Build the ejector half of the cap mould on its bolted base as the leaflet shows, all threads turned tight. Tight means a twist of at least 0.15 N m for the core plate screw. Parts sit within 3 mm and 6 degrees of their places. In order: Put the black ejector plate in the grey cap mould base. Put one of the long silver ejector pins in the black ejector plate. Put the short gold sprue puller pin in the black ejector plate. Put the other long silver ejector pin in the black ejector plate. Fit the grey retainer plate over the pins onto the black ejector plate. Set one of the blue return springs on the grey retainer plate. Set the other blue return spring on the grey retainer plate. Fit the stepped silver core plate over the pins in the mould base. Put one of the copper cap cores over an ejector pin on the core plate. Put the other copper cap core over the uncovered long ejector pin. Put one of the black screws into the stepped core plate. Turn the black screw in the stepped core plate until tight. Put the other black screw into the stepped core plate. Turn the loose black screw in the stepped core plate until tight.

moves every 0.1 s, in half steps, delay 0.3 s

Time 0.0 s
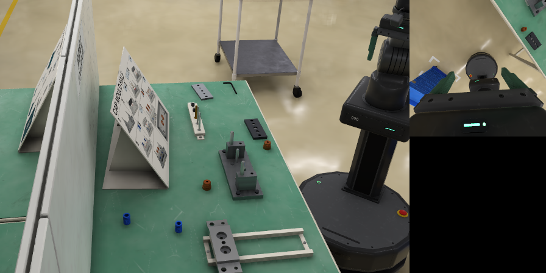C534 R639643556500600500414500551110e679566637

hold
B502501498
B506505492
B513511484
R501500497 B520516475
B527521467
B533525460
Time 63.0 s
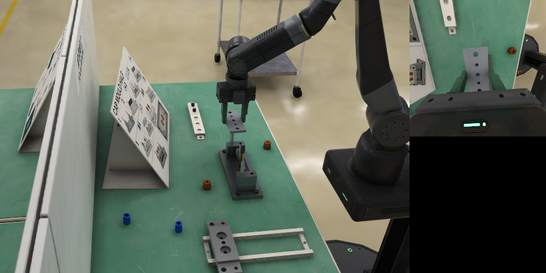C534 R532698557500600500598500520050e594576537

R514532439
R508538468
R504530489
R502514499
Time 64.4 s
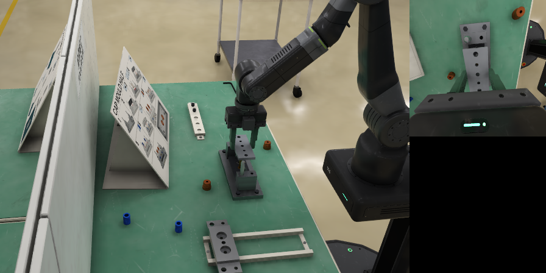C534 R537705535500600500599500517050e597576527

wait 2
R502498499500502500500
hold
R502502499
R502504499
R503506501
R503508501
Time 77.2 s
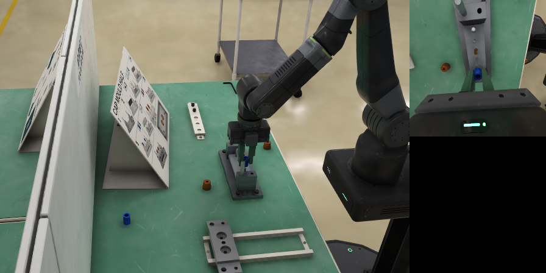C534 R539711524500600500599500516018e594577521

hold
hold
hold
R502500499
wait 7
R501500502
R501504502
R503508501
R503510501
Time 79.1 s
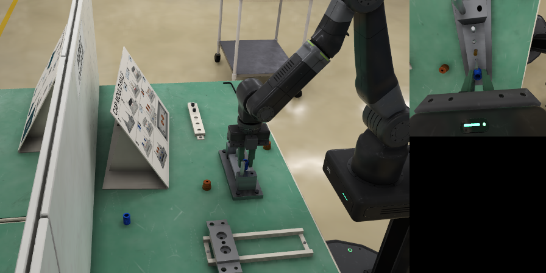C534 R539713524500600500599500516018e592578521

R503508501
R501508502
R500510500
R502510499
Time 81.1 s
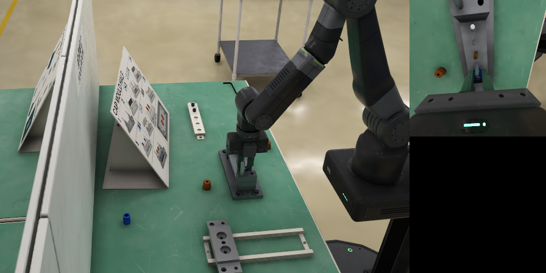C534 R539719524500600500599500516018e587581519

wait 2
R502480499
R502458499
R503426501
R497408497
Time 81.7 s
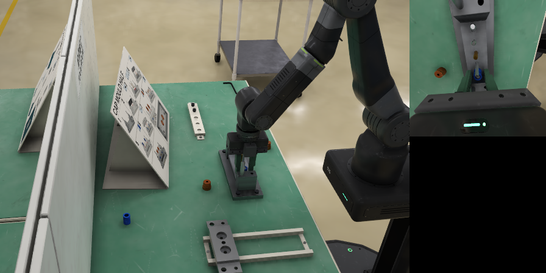C534 R539719524500600500599500516029e586581519

R470420483
R439452466500500500509
R415488453
R406512446
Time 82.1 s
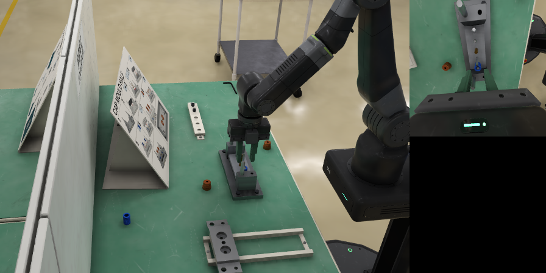C534 R538705523500600500599500516029e598575522

R403522445
R404522447
R404522447
R406524446
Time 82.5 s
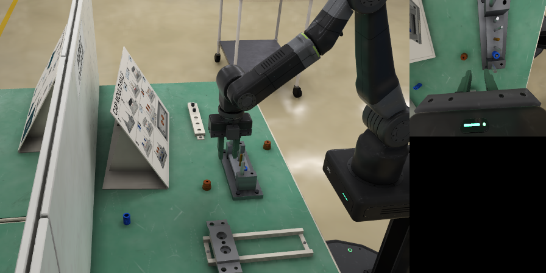C534 R522701514500600500599500516029e590579518

R406524446
R404522447
R404522447
R404524447
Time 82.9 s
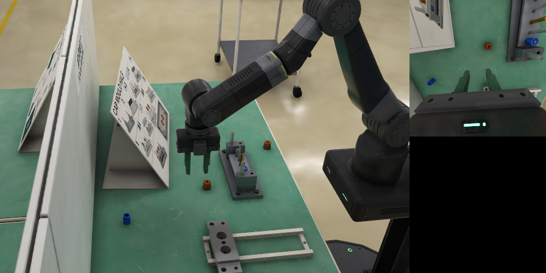C534 R501706503501600500599499516038e574591511

R404524447
R406524448
R415524453499498503500
R430526461
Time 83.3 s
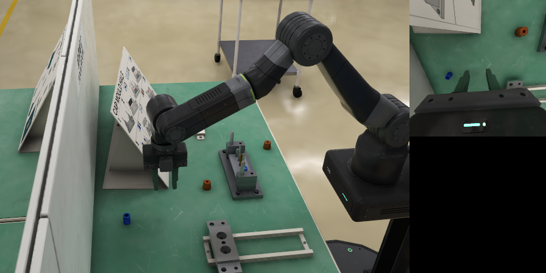C534 R480711491501600500599499516038e560607504

R454526475
R475524487
R491514495
hold
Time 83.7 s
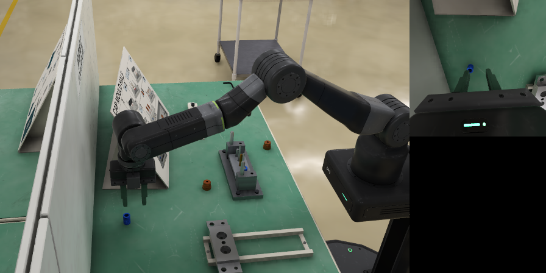C534 R462717481500600500599500516038e549628497

R501498502500500500500
hold
hold
R503498501
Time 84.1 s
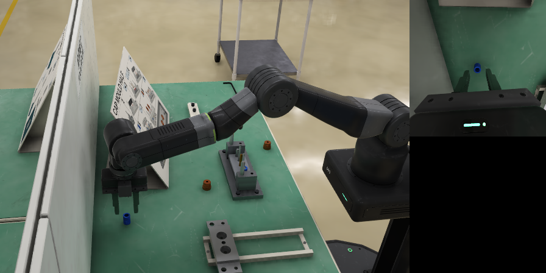C534 R458720479500600500599500516038e546635496

hold
hold
hold
R501510502
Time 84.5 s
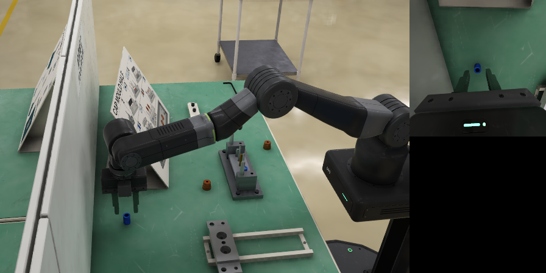C534 R458720479500600500599500516038e546635496

R501522502
R501530502
R503528501
R503524501
R503516501
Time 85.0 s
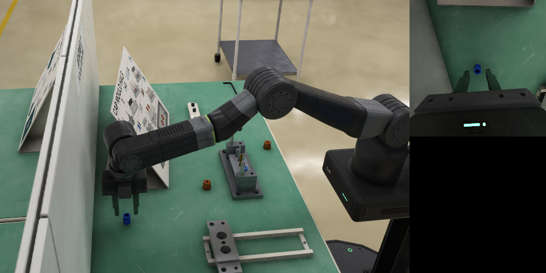C534 R458722479500600500599500516038e545636496

hold
R501500502
R501498502500500500462
hold
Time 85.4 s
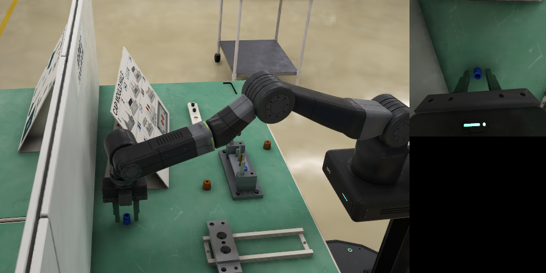C534 R458728479500600500599500516038e545639496

hold
hold
hold
hold
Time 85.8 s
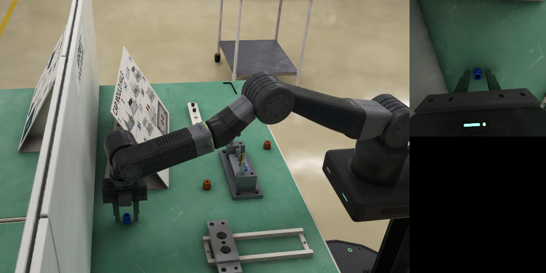C534 R458728479500600500599500516028e544639496

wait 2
R506480504
R513462509
R534450531
R558454551
R573458566
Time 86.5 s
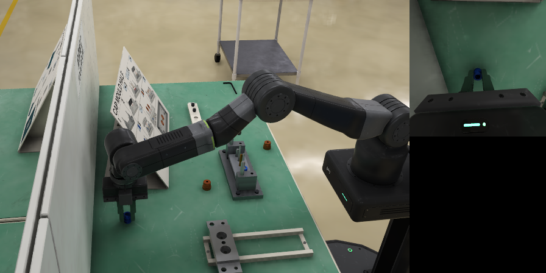C534 R459726480500600500599500516018e545638496

R582466571500500500500
R583470572
R583470572
R583470572
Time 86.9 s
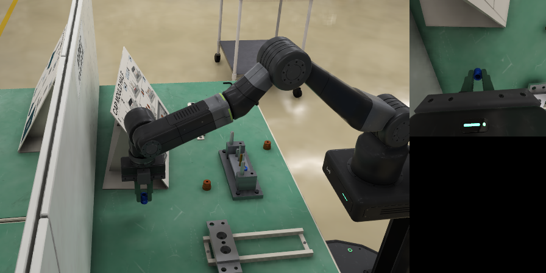C534 R471717491500600500599500516018e552619501

R581470573
R581472573
R583472572
R582470571
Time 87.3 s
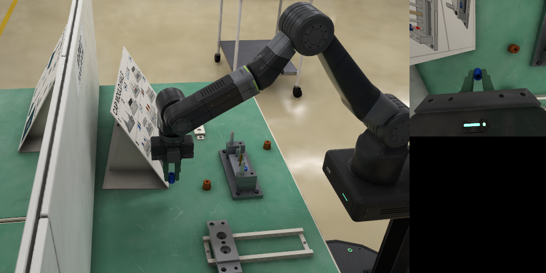C534 R489711506499600500599501516018e564601510

R582470571
R582470571
R583472572
R581470573
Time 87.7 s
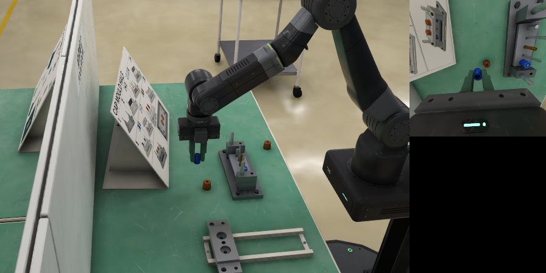C534 R506705521499600500599501516018e576588519

R580474571
R579488568
R571508560
R546540539
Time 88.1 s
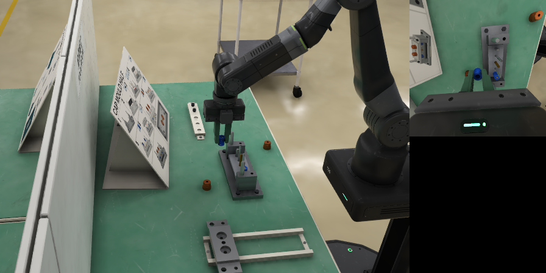C534 R523699537499600500599501516018e590579527

R518566516
R503562501
R499540498
R502516499
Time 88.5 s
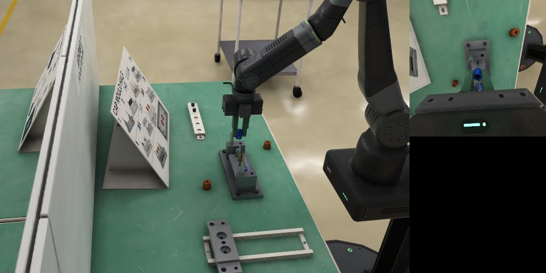C534 R535704547500600500599500516018e596575532

hold
hold
hold
hold
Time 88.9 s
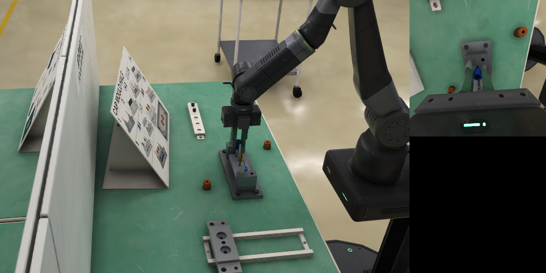C534 R535712547500600500599500516018e589579532

hold
R502500499
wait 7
R502500499
R501504497
R501508497
R502510499
R503510501
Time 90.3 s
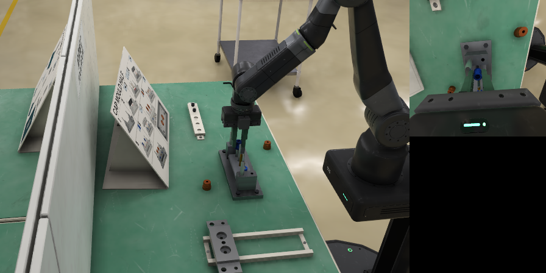C534 R535712547500600500599500516018e589579532

R503508501
R502508499
R502508499
R500508500
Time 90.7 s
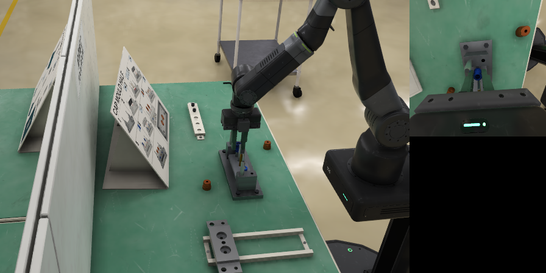C534 R535714547500600500599500516018e587580532

R502508499
R502510499
R502510499
R502510499
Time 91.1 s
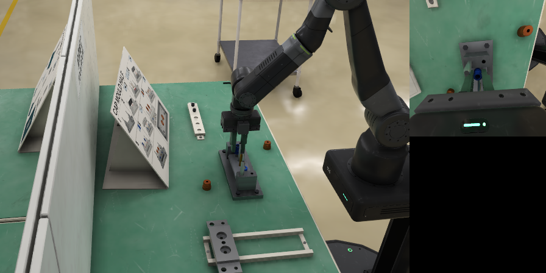C534 R535716547500600500599500516018e585581532

R503508501
R503508501
R502506499
hold
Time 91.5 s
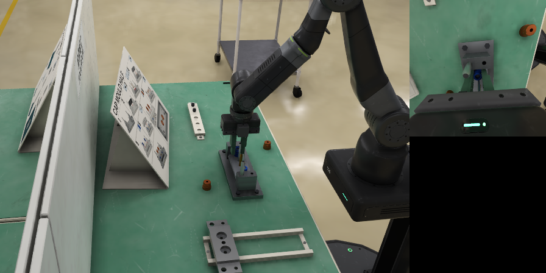C534 R535719547500600500599500516018e583582532

hold
R502498499
hold
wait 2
R503500501500500500510
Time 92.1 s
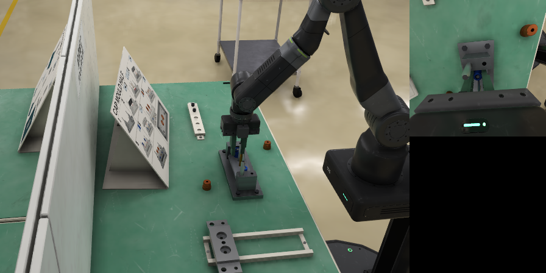C534 R535719547500600500599500516018e583583532

hold
hold
hold
hold
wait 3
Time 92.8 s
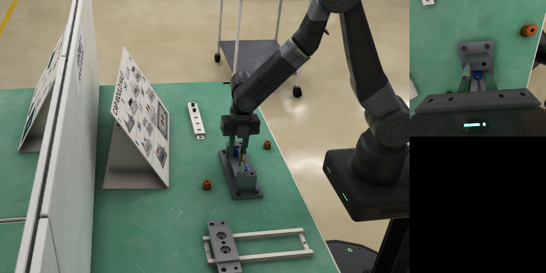C534 R535719547500600500599500516028e583583532

R502482499
R501464497
R499436487
R497420473500500500540
R494430442500500500540
R492456414500500500540
R486476396500500500540
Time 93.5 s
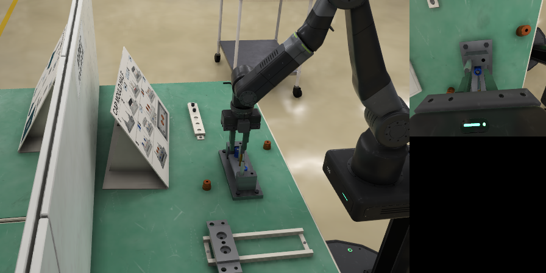C534 R535712546500600500599500516028e588579531

R485484393500500500540
R487492392499498498529
R487498394498498501500
R487510394
